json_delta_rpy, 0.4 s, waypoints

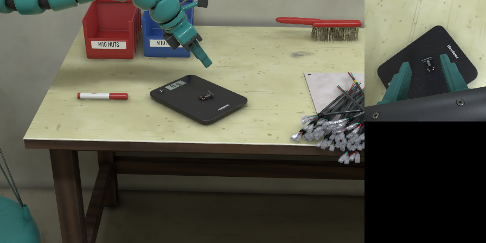R 804 -72 136, 53 22 -82, 39 -92 0, 45. Camera 805 -1392 731, -3 86 -51, 100 4 0

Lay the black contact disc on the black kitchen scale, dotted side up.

{"done": true}
